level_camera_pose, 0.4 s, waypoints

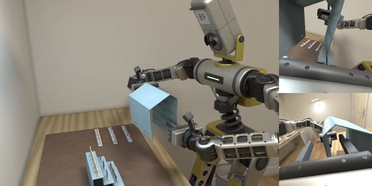R 61 303 964, 43 0 -90, -90 0 -43, 75. L 109 387 863, -43 0 90, 90 0 43, 1. Base. Camera 605, -1 29 96, 100 2 0
R515576491543500410410500457075 L527597466457500590590500543001 B500500500

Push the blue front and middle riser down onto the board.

R516585489543500410419456461075 L527597466457500590590499543000 B499500500
